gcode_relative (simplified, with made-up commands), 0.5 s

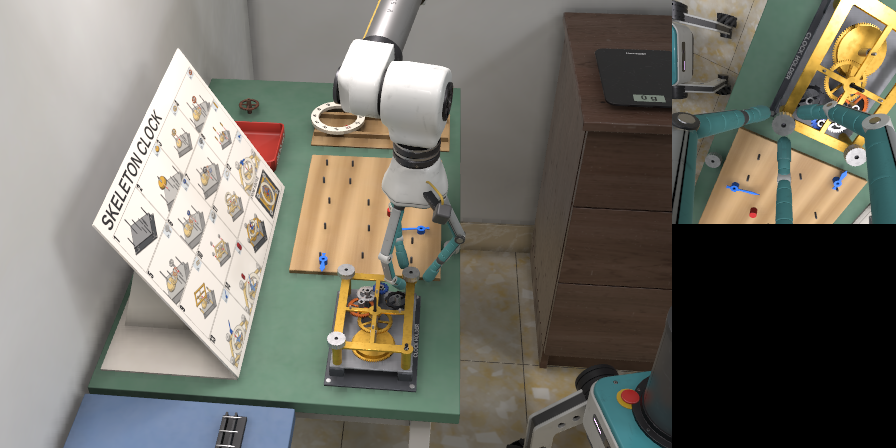R 543 30 72, 0 0 -100, 95 -32 0, 33, tips 0 -23 200, 20 11 200, -20 12 200. Base. Camera 770 931 946, -10 -76 -65, -99 15 -2

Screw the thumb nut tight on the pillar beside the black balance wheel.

G91 G1 X-0.4 Y0.3 Z0.1 A0.2 B0.0 C51.3 S32.8
